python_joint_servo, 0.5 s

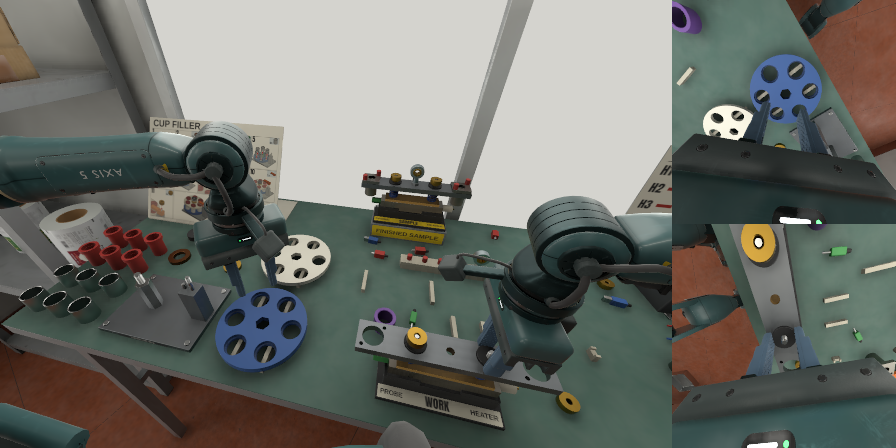R joints 104 47 -102 129 -85 82 -9, 341 -149 121, 1 0 -100, 100 0 1, 30. L joints 104 56 -95 126 -80 91 -72, 360 202 159, 1 0 -100, -63 78 0, 38. Torso joints 400. Base. Camera 114 19 482, 78 17 -60, 22 -98 0
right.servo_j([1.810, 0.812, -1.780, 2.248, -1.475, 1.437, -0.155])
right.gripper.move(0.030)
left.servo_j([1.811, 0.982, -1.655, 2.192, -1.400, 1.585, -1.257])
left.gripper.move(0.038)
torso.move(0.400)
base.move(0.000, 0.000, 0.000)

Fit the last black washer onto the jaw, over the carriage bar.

right.servo_j([1.802, 0.812, -1.785, 2.250, -1.488, 1.432, -0.153])
right.gripper.move(0.044)
